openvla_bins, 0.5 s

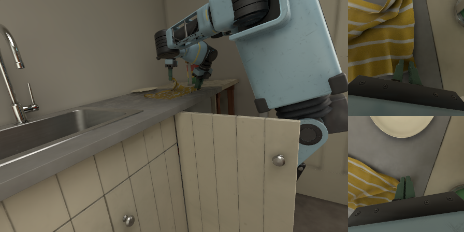R -24 -247 1200, 0 96 29, 16 -28 95, 2. L 143 -176 1093, -20 75 63, 80 -25 55, 14. Base. Camera 1064, -12 -96 -26

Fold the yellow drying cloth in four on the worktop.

126 130 133 135 189 147 4 128 128 128 128 128 128 33 128 128 128
